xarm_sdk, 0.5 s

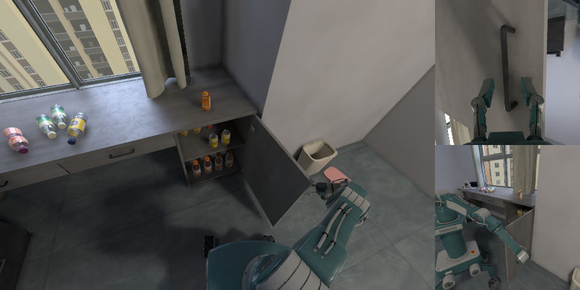R 439 -315 166, 16 91 -38, -98 18 0, 35. Base. Head 0 50. Camera 19 152 1041, 64 0 -77, 0 -100 0
arm.set_servo_cartesian([438.5, -315.4, 166.4, -179.9, 67.8, -100.0])
arm.set_gripper_position(423)
base.move(0.0, 0.0, 0.0)
head.move(0.1, 49.9)

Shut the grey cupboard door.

arm.set_servo_cartesian([443.1, -293.9, 158.3, -180.2, 67.9, -100.2])
arm.set_gripper_position(0)
base.move(0.1, 0.1, 0.0)
head.move(-0.1, 50.0)
